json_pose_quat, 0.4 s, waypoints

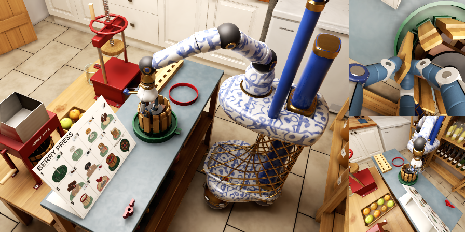R 460 400 182, 2 10 -99, 1 -99 -10, 4, tips 0 -15 147, 6 4 146, -7 4 146. Base. Camera -34 1184 1164, 28 -61 -74, -90 -43 1
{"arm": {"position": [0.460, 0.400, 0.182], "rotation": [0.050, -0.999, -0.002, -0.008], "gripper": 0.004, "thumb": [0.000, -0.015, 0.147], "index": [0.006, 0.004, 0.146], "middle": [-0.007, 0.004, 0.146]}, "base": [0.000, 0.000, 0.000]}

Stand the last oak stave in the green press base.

{"arm": {"position": [0.460, 0.390, 0.182], "gripper": 0.001, "thumb": [0.001, -0.004, 0.142], "index": [-0.001, -0.004, 0.141], "middle": [-0.002, -0.003, 0.142]}, "base": [0.000, -0.001, 0.000]}
